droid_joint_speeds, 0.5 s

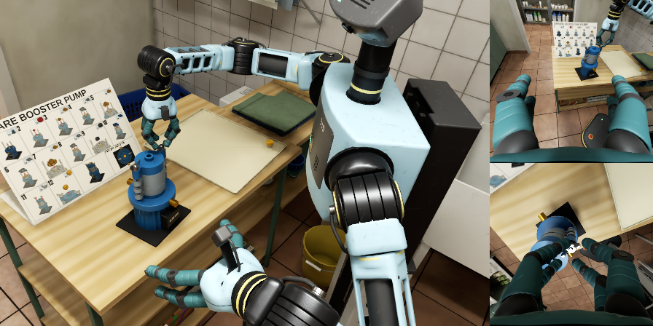R joints 79 37 -70 94 -99 103 24, 500 -153 1042, 1 -1 -100, -86 -52 0, 14, tips 18 -8 131, 19 23 131, -19 8 132, -19 -23 131. L joints -20 40 66 132 -65 92 -116, 339 335 1182, 59 -68 -43, -73 -68 8, 112, tips 19 66 131, 19 -66 131, -19 -66 131, -19 66 131. Torso joints 743. Base. Camera 287 711 1670, -1 -78 -62, -100 -4 8

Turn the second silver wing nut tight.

[0.07, 0.01, -0.06, 0.00, 0.06, -0.02, -2.24, 0.87, 0.000, 0.000, 0.000, 0.000, 0.000, 0.000, 0.000, 0.000, -0.002, 0.000, 0.000, 0.000, 0.00, 0.00, 0.00, 0.00, 0.00, 0.00, 0.00, 0.00, 0.000, 0.000, 0.000, 0.000, 0.000, 0.000, 0.000, 0.000, 0.000, 0.000, 0.000, 0.000, 0.000, 0.000, 0.000, 0.000]
